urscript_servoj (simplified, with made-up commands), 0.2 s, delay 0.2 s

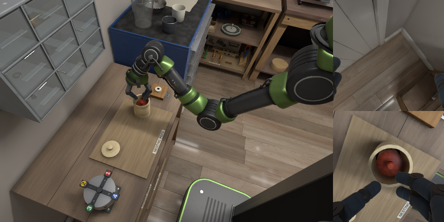R joints 5 26 107 -156 101 -27, 604 -223 902, -5 -1 -100, -83 -56 5, 20, tips 0 -19 145, 12 18 146, -12 17 146. L joints 54 24 97 44 -97 94, 492 645 856, 28 28 -92, 78 -63 4, 126, tips 0 75 145, 12 -74 147, -12 -74 147. Torso joints 502. Camera 323 274 1572, 17 -57 -81, -93 -36 6
right: servoj([0.0860, 0.4538, 1.8648, -2.7258, 1.7713, -0.4783])
right: rq_move(215)
right: set_thumb([0.000, -0.019, 0.145])
right: set_index([0.012, 0.018, 0.146])
right: set_middle([-0.012, 0.017, 0.146])
left: servoj([0.9444, 0.4145, 1.6935, 0.7646, -1.6863, 1.6341])
left: rq_move(0)
left: set_thumb([0.000, 0.075, 0.145])
left: set_index([0.012, -0.074, 0.147])
left: set_middle([-0.012, -0.074, 0.147])
set_torso([0.502])

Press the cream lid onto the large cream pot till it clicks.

right: servoj([-0.0966, 0.4975, 1.7647, -2.7345, 1.7169, -0.5097])
right: rq_move(202)
right: set_thumb([0.000, -0.022, 0.145])
right: set_index([0.012, 0.022, 0.146])
right: set_middle([-0.012, 0.022, 0.146])
